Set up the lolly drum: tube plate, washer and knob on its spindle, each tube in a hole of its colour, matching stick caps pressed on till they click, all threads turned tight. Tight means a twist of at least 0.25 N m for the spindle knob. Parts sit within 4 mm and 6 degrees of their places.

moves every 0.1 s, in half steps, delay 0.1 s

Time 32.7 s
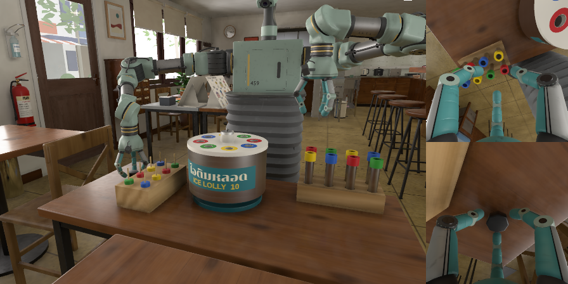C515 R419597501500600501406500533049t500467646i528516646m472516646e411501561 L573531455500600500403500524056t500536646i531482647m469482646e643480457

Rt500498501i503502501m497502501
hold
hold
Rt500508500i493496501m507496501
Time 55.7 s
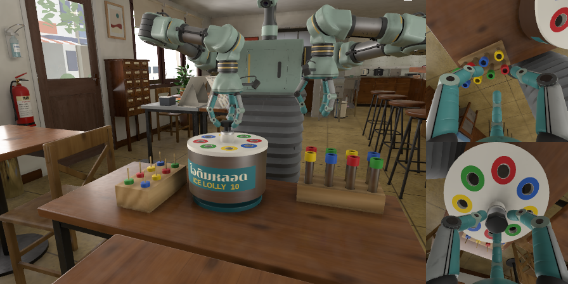C515 R508542463500600500467500406041t500472646i525514646m475514647e448469498 L574531455500600500403500524056t500536646i531482647m469482646e643480457

Rt500501500i499500500m501499500
Rt500507498i491495497m510494496
Rt500513495i484491493m517490492
Ri484490493m518490492
R501498502500506500500m516490492
R502498504500542500500t500512495
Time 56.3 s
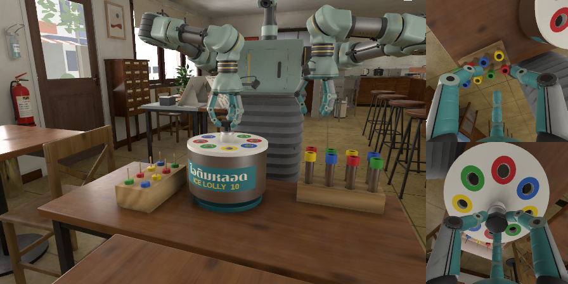C515 R508542463500600500467500406036t500474646i521513646m477513646e448469498 L574531455500600500403500524056t500536646i531482647m469482646e643480457

R502498504500584500500i486492493
R502498504500618500500
R502498504500632500500t500514494i483490491m518488491e492528497
R502496504500638500500t500515493i481489489m520487489
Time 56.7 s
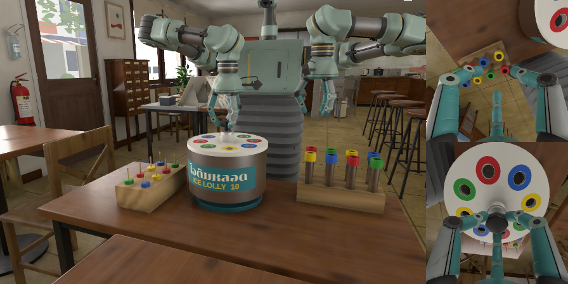C515 R508542463500600500429500430036t500474646i521513646m477514646e448470498 L574531455500600500403500524056t500536646i531482647m469482646e643480457

R502498504500640500500t500517492i479487488m522485487
R502496504500640500500
R502496504499638498500m522485488
R502496504499638498500
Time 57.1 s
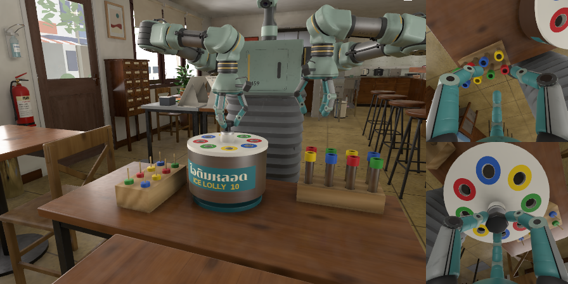C515 R508542463500600500400500501035t500475645i522513646m478514646e447475497 L574531455500600500403500524056t500536646i531482647m469482646e643480457

R502496504500638500500
R503496503500640500500
R503496503500640500500
R503496503500640500500
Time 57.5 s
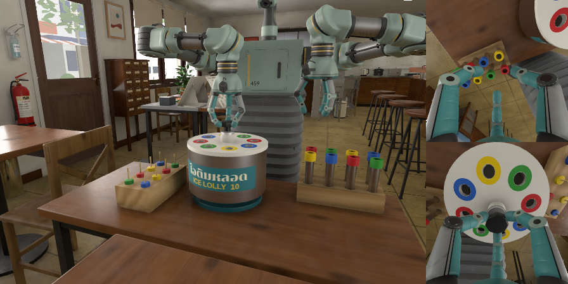C515 R507542463500600500430500571035t500475645i522512646m478514646e446479497 L574531455500600500403500524056t500536646i531482647m469482646e643480457

R503496503500638500500
R503496503500638500500t500517493i477489488m520484488e501538493
R503496501500638500500
R503496501500640500500
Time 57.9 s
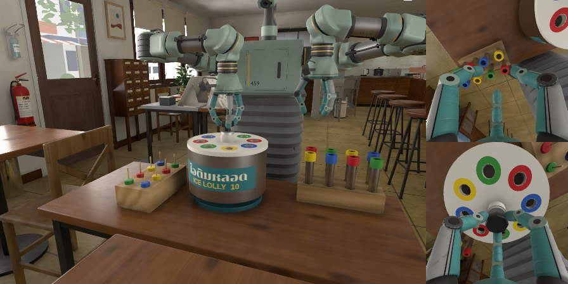C515 R507542463500600500500500600035t500474646i522512646m478514646e446483496 L574531455500600500403500524056t500536646i531482647m469482646e643480457

R503496501498640501500
R503496501498640501500
R503496501498638501500
R503496501500638500500
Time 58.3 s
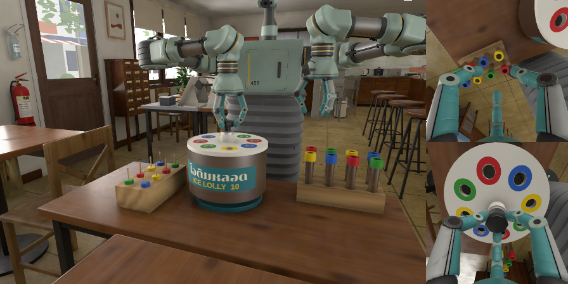C515 R507542463500600500571500570035t500474646i522512646m478513646e446489496 L574531455500600500403500524056t500536646i531482647m469482646e643480457

R503498501500638500500
R503496501500640500500
R503496501500640500500
R503496501500640500500e509548496
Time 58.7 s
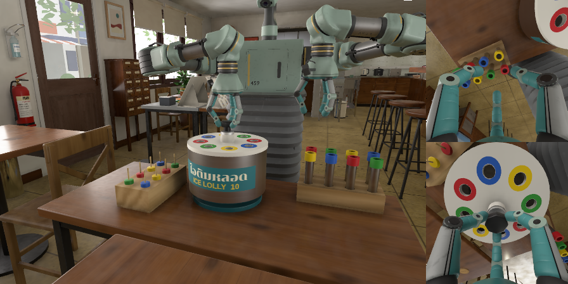C515 R508542463500600500600500500035t500474646i521512646m478513646e447495495 L574531455500600500403500524056t500536646i531482647m469482646e643480457

R500498500500638500500
R501498502498638501500t500516494i482491491m518487491
R501498502498632501500t500514494i484492492m515488492
R501498502498596501500t500515494i482491492m517487491
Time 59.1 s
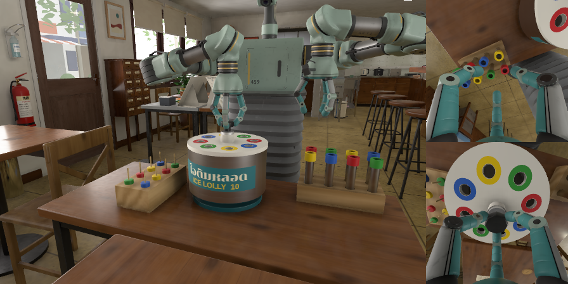C515 R508542463500600500571500429035t500474646i521512646m477513646e448502494 L574531455500600500403500524056t500536646i531482647m469482646e643480457

Rt500512495i486493494m514489493
R501496502500520500500
Rt500513495
hold
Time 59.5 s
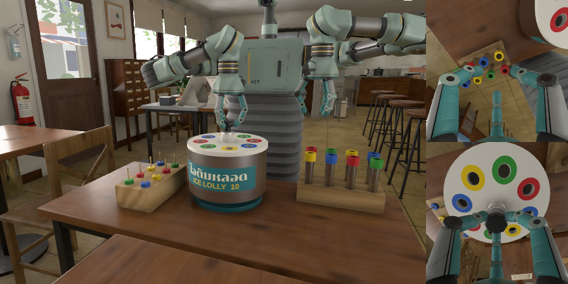C515 R508542463500600500544500410036t500473646i521512646m477512646e449505494 L574531455500600500403500524056t500536646i531482647m469482646e643480457

Rt500514494i485492493m516489492
Rt500516493i483491491m518488490
Rt500518492i481489490m521486489
Rt500513495i487493494m515490493
hold
R502496504
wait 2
Rt500507498i493496497m508495497
Rt500499500i500499500m501500500
Rt500498500i501501500m499501500
R501496502t500497500i502501500m498501500
Ri502501500
Ri502501500
hold
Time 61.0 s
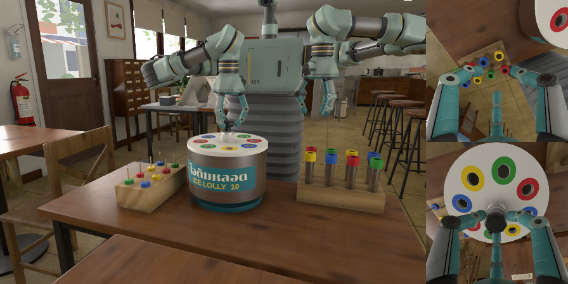C515 R508542463500600500544500410042t500470646i523514646m474514647e450505494 L574531455500600500403500524056t500536646i531482647m469482646e644480457

hold
R499498503500476500500i502501500m499501500
R499498503500430500500i502501500
R499498503500388500500t500499500i503501500m499502500
R499498503500364500500i502501501
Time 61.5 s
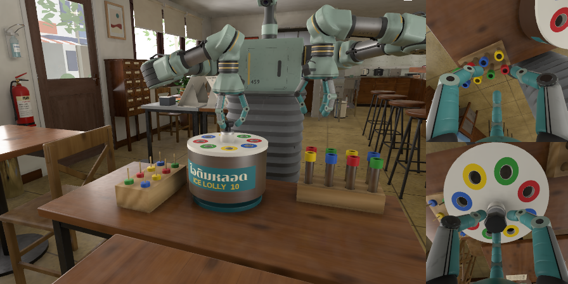C515 R508542463500600500555500417044t500470646i525515646m473514647e449504494 L574531455500600500403500524056t500536646i531482647m469482646e644480457

R499498503499354498500
R500498504500352500500
R500496504500352500500
R501496502500352500500
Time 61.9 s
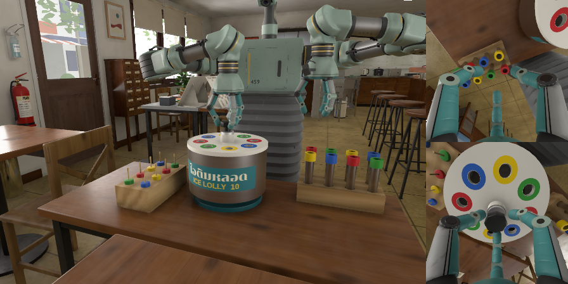C515 R508542463500600500598500481047t500469646i527516647m473516647e447497495 L574531455500600500403500524056t500536646i531482647m469482646e643480457

R499496503502352499500
R499498503500352500500e495466504
R499498503500352500500
R499498503500350500500
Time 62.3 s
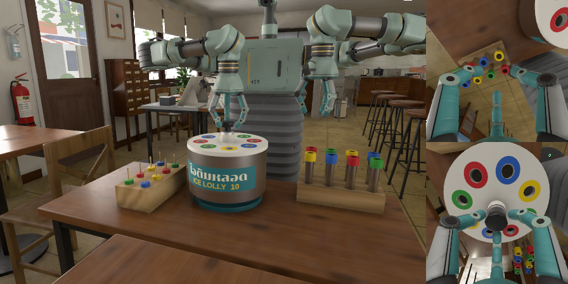C515 R508542463500600500579500561047t500469646i527516647m473516647e446490495 L574531455500600500403500524056t500536646i531482647m469482646e643480457

R501498502500350500500
R501496502500352500500
R501496502500352500500
R499496503500352500500
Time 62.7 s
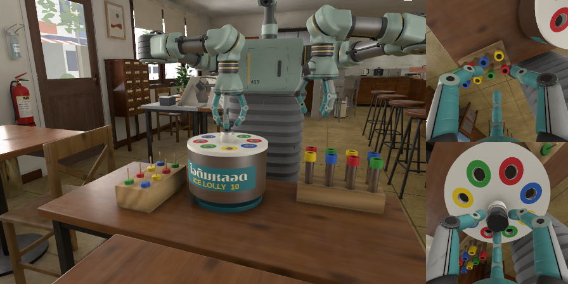C515 R508542463500600500507500600047t500469646i527516647m473516647e446484496 L574531455500600500403500524056t500536646i531482647m469482646e643480457

R499498503500350500500
R499498503500350500500
R499498503500350500500
R499496503500352500500e502478504
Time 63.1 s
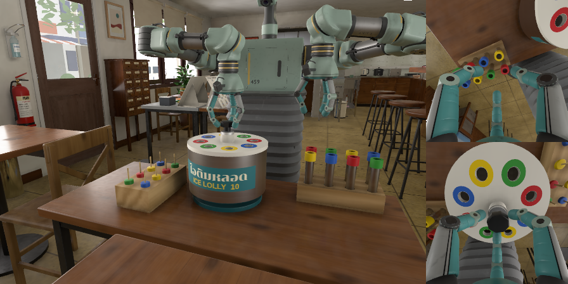C515 R508542463500600500430500571047t500469646i527516647m473516647e447478496 L574531455500600500403500524056t500536646i531482647m469482646e643480457

R499496503500352500500
R499498503500352500500
R499498503502350499500
R499498503502350499500
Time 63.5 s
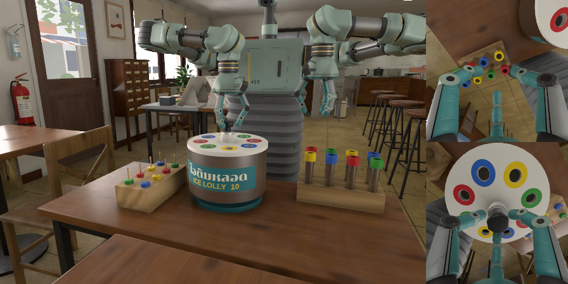C515 R508542463500600500400500495047t500469646i527516647m473516647e447474497 L574531455500600500403500524056t500536646i531482647m469482646e643480457

R501498502500352500500
R501496502499352498500
R499498503500376500500
R499496503500420500500
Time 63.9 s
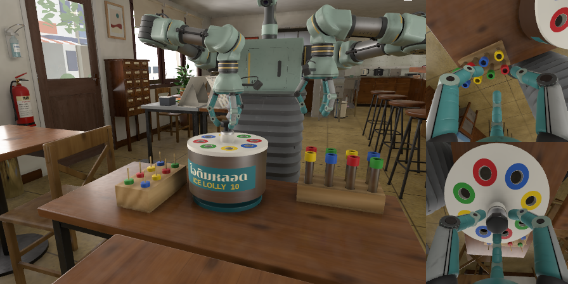C515 R508542463500600500437500422047t500469646i527516647m473516647e448470497 L574531455500600500403500524056t500536646i531482647m469482646e643480457

R499498503
hold
hold
hold
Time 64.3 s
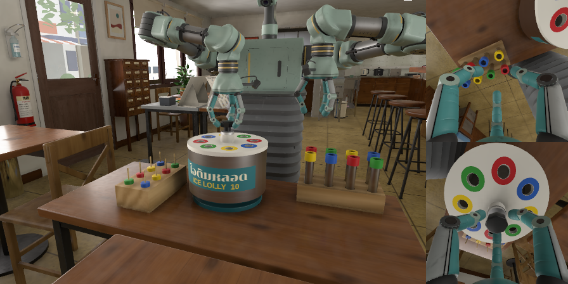C515 R508542463500600500467500405047t500469646i527516647m473516647e449468498 L574531455500600500403500524056t500536646i531482647m469482646e643480457

Rt500503500i496498500m504498500
Rt500504500i495497500m504497500
Rt500504500m504497500
Rt500504501i496498500m500500499
Rt500501500i497498499m503498499
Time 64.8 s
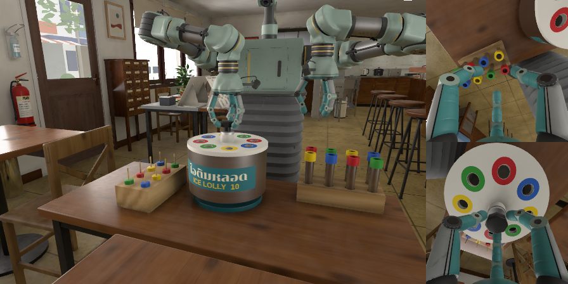C515 R508542463500600500467500405040t500472646i523513647m475515647e449468498 L574531455500600500403500524056t500536646i531482647m469482646e643480457

Rt500506498i490494496m511494496
Rt500511495i485491492m518490493
Rt500512495i484491492m519489492
R502496504500508500500t500512495
R502496504500544500500m517490492
R502496504500586500500
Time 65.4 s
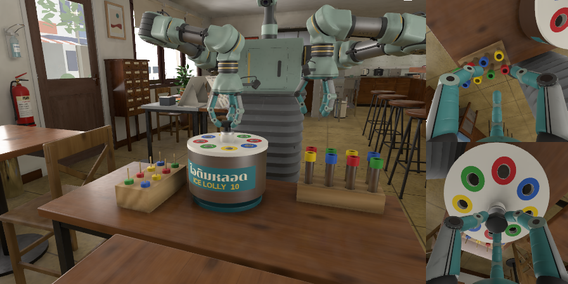C515 R508542463500600500467500406035t500475646i521512646m476514646e449468498 L574531455500600500403500524056t500536646i531482647m469482646e643480457

R501496502499618498500t500513495i482491491m519488491
R501496502499632498500t500515493i479489489m522486489
R502496504500638500500t500517492i477488487m524485487
R502496504500638500500
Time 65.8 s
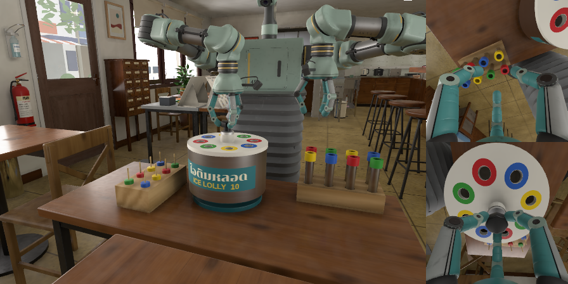C515 R508542462500600500422500437035t500475646i521512646m477514646e448471497 L574531455500600500403500524056t500536646i531482647m469482646e643480457

R502496504500640500500t500516493m523484487e494530496
R502496504500640500500
R502496505500640500500
R502496505500640500500
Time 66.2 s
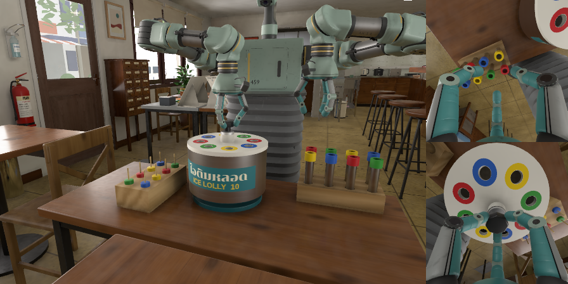C515 R508542462500600500400500510035t500476645i521512646m477515646e447475497 L574531455500600500403500524056t500536646i531482647m469482646e643480457

R502496505500640500500
R504496505500640500500i475489487
R504496505500640500500
R504496505500640500500
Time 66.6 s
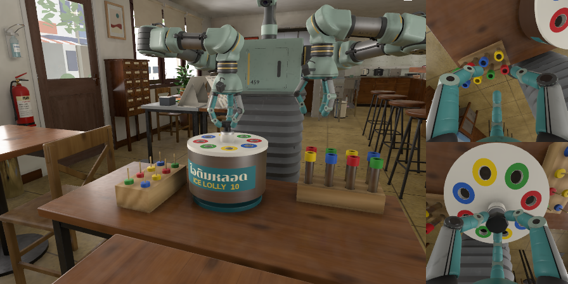C515 R507542462500600500437500577035t500475645i522511646m478515646e446479497 L574531455500600500403500524056t500536646i531482647m469482646e643480457

R504496505500640500500i475491487m521483488
R506496504500640500500e503542492
R506496504500640500500
R505496502500640500500
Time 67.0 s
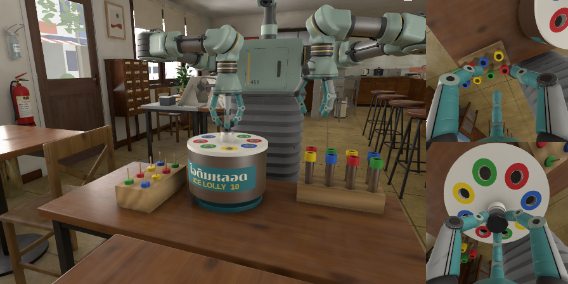C515 R507542463500600500510500599035t500475646i522511646m478514646e446484496 L574531455500600500403500524056t500536646i531482647m469482646e643480457

R505496502498638501500
R505496502498638501500
R505496502498638501500
R504496500500640500500
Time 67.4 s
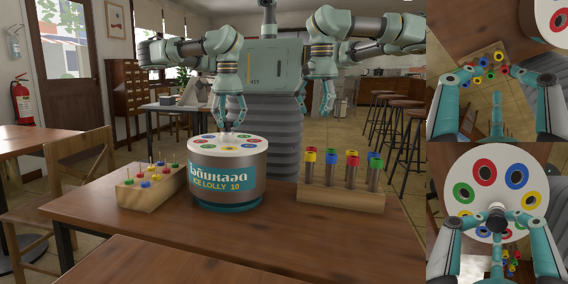C515 R507542463500600500577500564035t500475646i522511646m478513646e446490495 L574531455500600500403500524056t500536646i531482647m469482646e644480457

R504496500500640500500
R504496500500640500500
R504496500500640500500
R502496499500640500500
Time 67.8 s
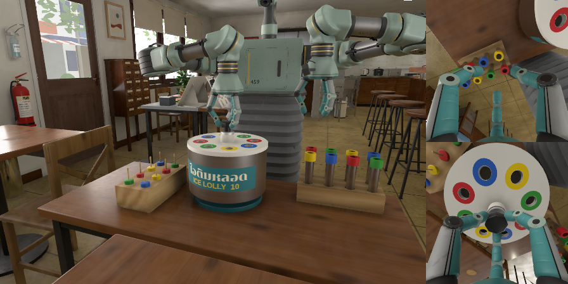C515 R508542463500600500600500491035t500474646i521511646m477513646e447496495 L574531455500600500403500524056t500536646i531482647m469482646e644480457

R502496499500640500500t500518492i476492488
R502496499498634501500
R503496501498598501500
hold
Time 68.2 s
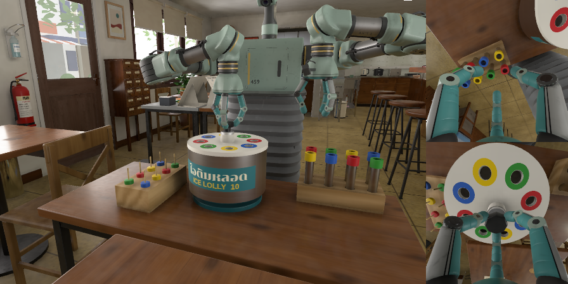C515 R508542463500600501564501423035t500474646i521511646m477512646e448502494 L574531455500600500403500524056t500536646i531482647m469482646e644480457

R501496502
hold
hold
Rt500512495i484495493m517489492
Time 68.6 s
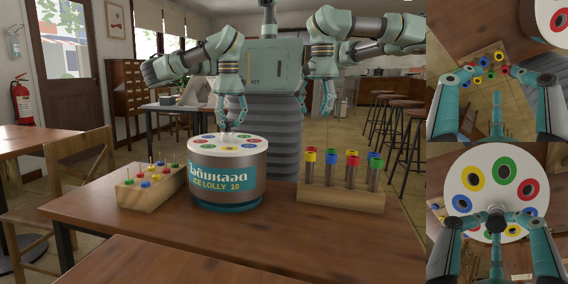C515 R508542463500600500545500411035t500474646i520512646m476512646e449504494 L574531455500600500403500524056t500536646i531482647m469482646e643480457

Rt500506498i492498497m509494497
Rt500501500i499500500m501500500
Rt500499500i501501500m499501500
Rt500498500i502501500m498501500
Rt500497499i502502499m498501499
hold
Rm499501500
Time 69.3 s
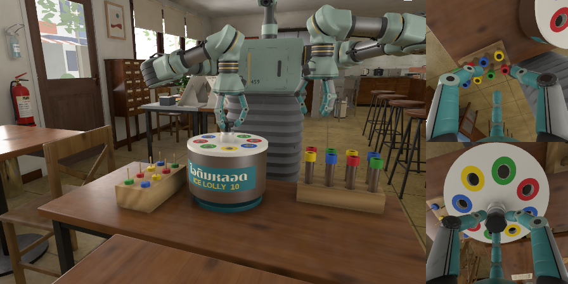C515 R508542463500600500544500410041t500471646i522513646m473514646e449504494 L574531455500600500403500524056t500536646i531482647m469482646e643480457

Rt500499500i504502500
R499498503500476500500t500499501i504502501m500501500
R499498503500430500500m500501500e495492502
R499498503500388500500
R499498503500364500500
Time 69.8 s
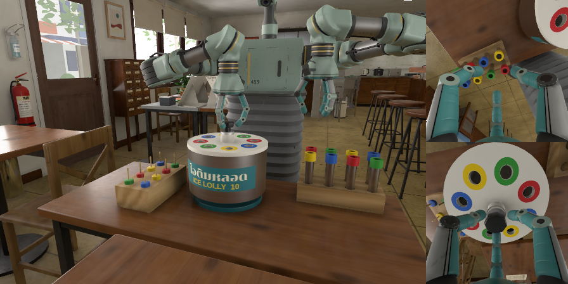C515 R508542463500600500555500417046t500469646i526516646m473515646e449503494 L574531455500600500403500524056t500536646i531482647m469482646e643480457

R499498503500356500500
R501498502500352500500
R501496502500352500500
R501496502500350500500
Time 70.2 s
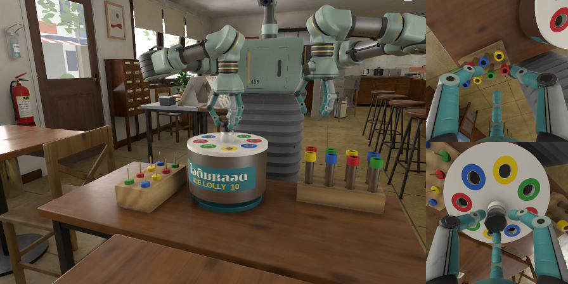C515 R508542463499600500598501481047t500469646i527516646m473515646e447497494 L574531455500600500403500524056t500536646i531482647m469482646e643480457

R499498503502352499500
R499498503502352499500
R499498503500352500500
R499496503499350498500
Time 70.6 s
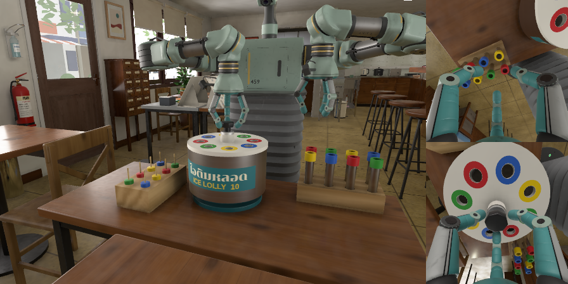C515 R508542463500600500579500561047t500469646i527516646m473515646e446490495 L574531455500600500403500524056t500536646i531482647m469482646e643480457

R499496503499350498500
R499498503500352500500
R499498503500352500500
R499498503500352500500e504478500
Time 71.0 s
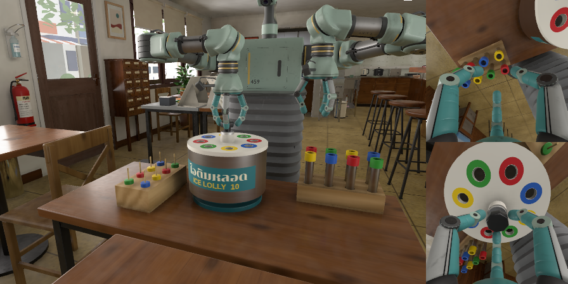C515 R508542463500600500507500600047t500469646i527516646m473515646e446483496 L574531455500600500403500524056t500536646i531482647m469482646e643480457

R501496502500350500500
R501496502500350500500
R499498503500350500500
R499498503499352498500
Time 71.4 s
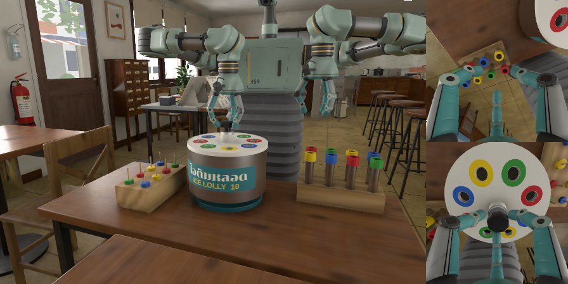C515 R508542463500600500430500572047t500469646i527516646m473515646e447479496 L574531455500600500403500524056t500536646i531482647m469482646e643480457

R499498503499352498500
R499498503499352498500
R499498503500350500500
R499498503500350500500
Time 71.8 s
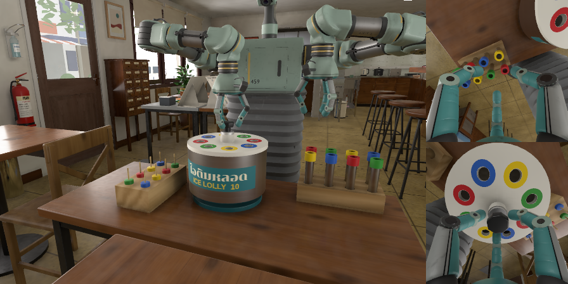C515 R508542463500600500400500496047t500469646i527516646m473515646e447474497 L574531455500600500403500524056t500536646i531482647m469482646e643480457

R501496502500350500500
R501496502500352500500
R499496503500376500500
R499498503500422500500
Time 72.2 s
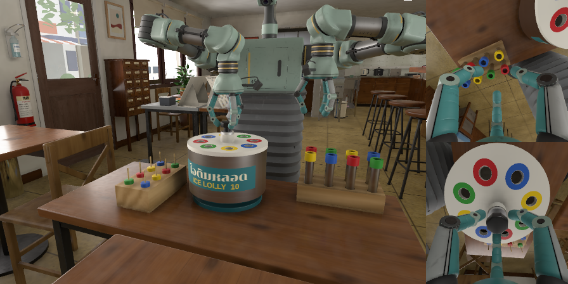C515 R508542463500600500437500422047t500469646i527516646m473515646e448470497 L574531455500600500403500524056t500536646i531482647m469482646e643480457

hold
hold
hold
hold
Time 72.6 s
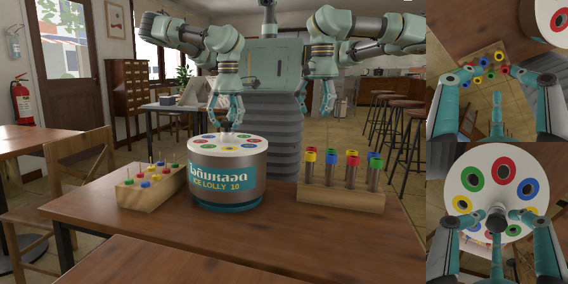C515 R508542463500600500467500406047t500469646i527516646m473515646e449468498 L574531455500600500403500524056t500536646i531482647m469482646e643480457

Rt500504500i497498500m503499500
Rt500508500i494496500m507497500
Rt500509497i490494496m511494496
Rt500519491i476486487m525486487
Rt500527484i467481477m535479475
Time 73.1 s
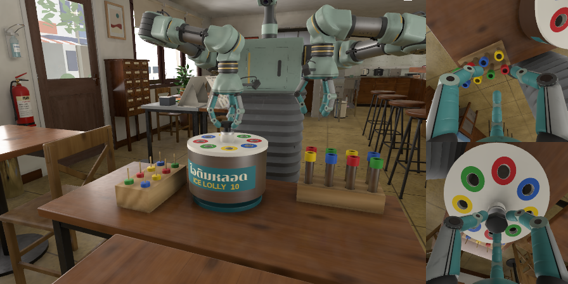C515 R508542463500600500467500406038t500474647i522513646m475514647e449468498 L574531455500600500403500524056t500536646i531482647m469482646e643480457

Rt500522490i474485485m529483483
R502496504500506500500t500524488i472483482m532481480
R502496504500546500500t500527486i469482478m535479476
R501496502500590500500t500529483i465480474m538477472
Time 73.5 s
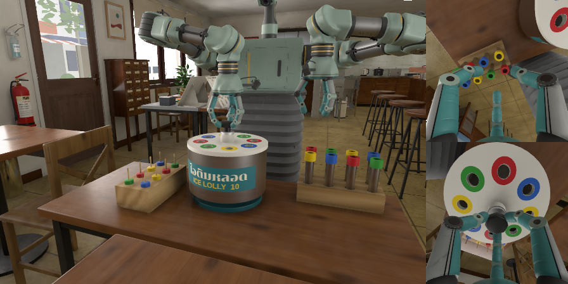C515 R508542463500600500466500406034t500475645i521512645m477514645e449468498 L574531455500600500403500524056t500536646i531482647m469482646e643480457

R501496502500626500500m537477472
R502496504500640500500
R502496504498646501500
R502496504498646501500
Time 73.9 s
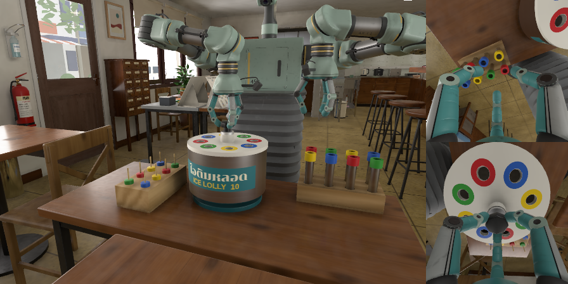C515 R508542463500600500420500440034t500476645i521512645m478514645e448471497 L574531455500600500403500524056t500536646i531482647m469482646e643480457

R502496504500648500500
R502496504499648498500
R502496505499648498500e494536496
R502496505500646500500t500528484m536475472
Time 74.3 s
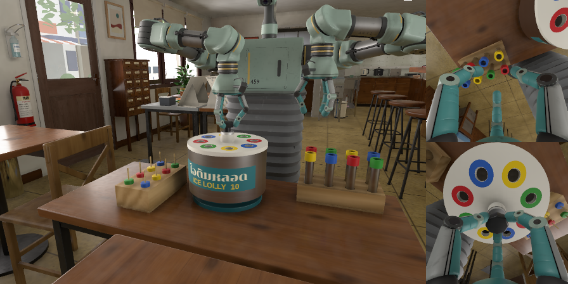C515 R508543462500600500402500519034t500476645i521512645m478515645e447474497 L574531455500600500403500524056t500536646i531482647m469482646e644480457

R502496505500646500500
R504496505500646500500
R504496505500648500500
R504496505500648500500
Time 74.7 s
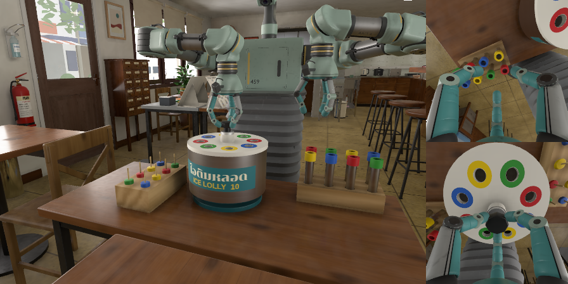C515 R507543463500600500448500585034t500476645i521512645m478514645e446480496 L574531455500600500403500524056t500536646i531482647m469482646e644480457

R506496504500648500500
R506496504500646500500
R505496502500646500500
R505496502500644500500i463482473m534475472
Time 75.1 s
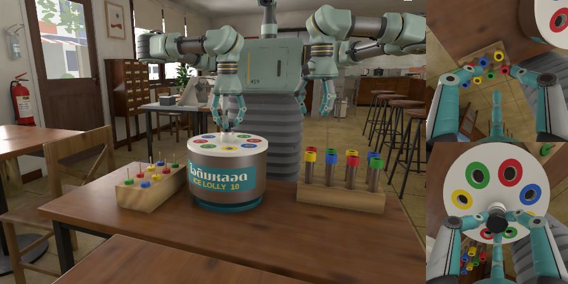C515 R507543463500600500528500596034t500475645i522511645m479514645e446485496 L574531455500600500403500524056t500536646i531482647m469482646e644480457

R505496502500628500500e506542493
R505496502498612501500
R504496500498598501500
R504496500498590501500
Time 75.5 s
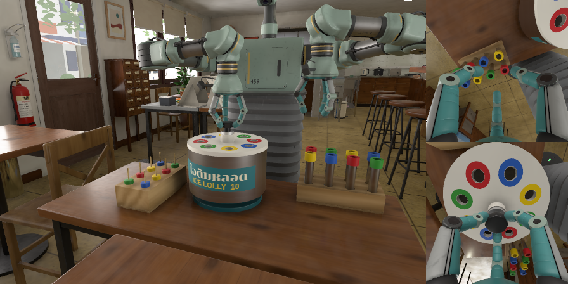C515 R507543463500600501586500551034t500475645i522511645m479513645e446491495 L574531455500600500403500524056t500536646i531482647m469482646e644480457

R503496501500588500500
R503496501500586500500
R503496501499570498500i462485474m533474473
R503496503500554500500m531472473
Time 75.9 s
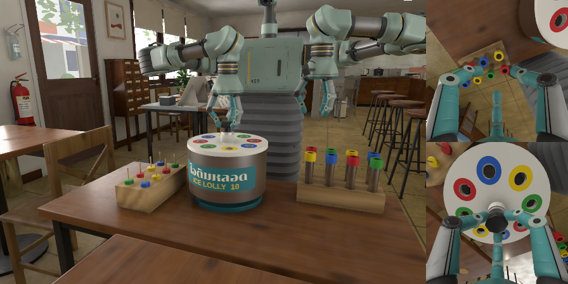C515 R508543463500600501600500504034t500475645i523509645m480515645e447495495 L574531455500600500403500524056t500536646i531482647m469482646e644480457

R503496503500540500500t500530483i460488473
R501498502500494500500
Ri459489473m529470473
hold
